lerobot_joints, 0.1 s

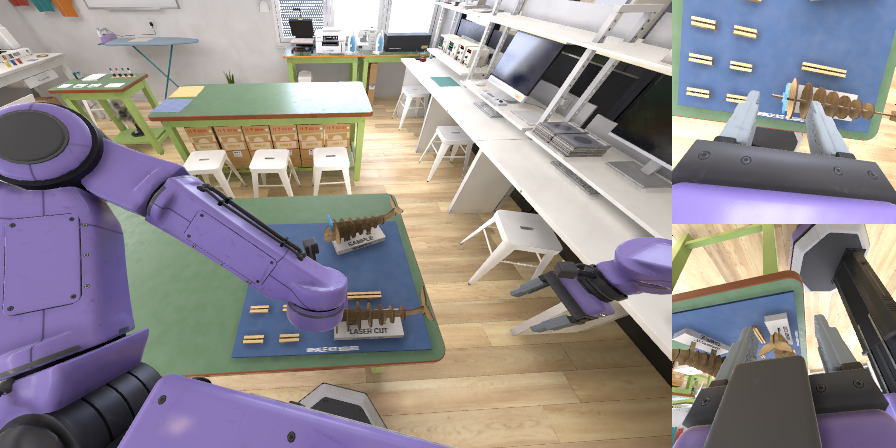R joints 160 43 -16 107 1 -66 77, 404 -382 243, -10 41 -91, -97 -24 0, 70. L joints 128 29 64 144 59 87 100, 332 86 273, 40 9 -91, 23 -97 0, 56. Torso joints 788. Base. Camera 126 14 761, 65 13 -75, 20 -98 0
{"right_j1.pos": 160.1, "right_j2.pos": 43.4, "right_j3.pos": -15.6, "right_j4.pos": 107.4, "right_j5.pos": 1.0, "right_j6.pos": -66.2, "right_j7.pos": 77.1, "right_grip.pos": 74, "left_j1.pos": 128.5, "left_j2.pos": 28.9, "left_j3.pos": 63.6, "left_j4.pos": 143.9, "left_j5.pos": 59.2, "left_j6.pos": 87.0, "left_j7.pos": 99.8, "left_grip.pos": 60, "t1.pos": 787.6, "forward.pos": 0.0, "left.pos": 0.0, "turn_left.pos": 0.0}

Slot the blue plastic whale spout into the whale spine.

{"right_j1.pos": 160.0, "right_j2.pos": 43.3, "right_j3.pos": -15.5, "right_j4.pos": 107.4, "right_j5.pos": 1.0, "right_j6.pos": -66.1, "right_j7.pos": 77.1, "right_grip.pos": 74, "left_j1.pos": 135.3, "left_j2.pos": 41.6, "left_j3.pos": 60.7, "left_j4.pos": 144.0, "left_j5.pos": 63.4, "left_j6.pos": 87.9, "left_j7.pos": 85.1, "left_grip.pos": 69, "t1.pos": 787.5, "forward.pos": 0.0, "left.pos": 0.0, "turn_left.pos": 0.0}
